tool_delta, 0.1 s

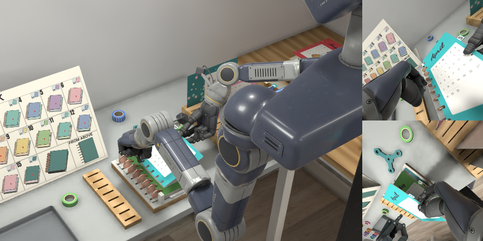R 34 1124 1340, -76 34 -55, 28 94 20, 0, tips 15 41 124, 24 52 125, 5 52 125, -10 43 56, -22 41 51. L -86 1142 1256, 0 100 0, 59 0 -81, 0, tips 21 -44 80, 17 -48 125, 6 -44 75, -10 -40 66, -22 -38 60. Base. Camera 2049, 2 62 78, 100 -3 0

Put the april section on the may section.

R500504502500500499500t501517493i497492497m500492495r500499501l500500500 L500500500t500500500i499499500m500500500r500500500l500499500 B500500500
